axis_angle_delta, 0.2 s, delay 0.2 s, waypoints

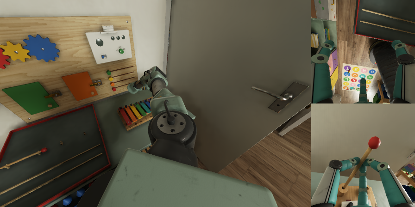R 178 -801 168, -83 -55 0, -55 83 0, 3, tips 0 -17 145, 5 3 145, -6 3 145. L 578 117 291, 0 0 -100, 0 -100 0, 142, tips 0 82 147, 71 -41 147, -71 -41 147. Base. Head -75 41. Camera 48 -84 591, 20 -72 -66, -96 -27 0

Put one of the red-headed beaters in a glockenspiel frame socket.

right position: -0.4 0.0 -1.1; gripper: 0.5; thumb: 0.0 1.3 -0.7; index: -1.8 -1.0 -1.4; middle: 1.8 -1.0 -1.4
left position: 0.0 0.0 0.0; rotation: -0.56 -0.79 -0.27 0.1
base: 0.0 0.0 0.0
head: 0.1 0.0
